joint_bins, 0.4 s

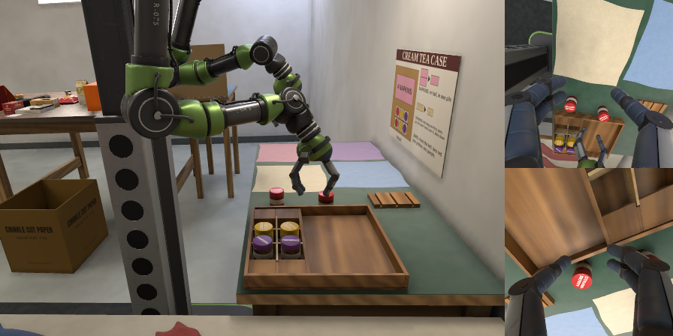R joints -33 -17 108 -34 -67 -122, 385 -100 94, 0 -1 -100, -95 32 0, 50, tips 0 -34 145, 12 33 147, -12 33 147. L joints -19 -31 139 -16 -70 -156, 330 169 222, 0 0 -100, 100 8 0, 61, tips 0 40 145, 12 -39 146, -12 -39 146. Torso joints 829. Base. Camera 280 -957 487, -6 93 -35, 100 5 -5

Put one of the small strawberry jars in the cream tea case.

120 149 109 132 131 118 101 128 128 128 128 128 128 128 128 128 128 128 128 128 128 128 124 128 128 128 128 128 128 128 128 128 128 128 128 128
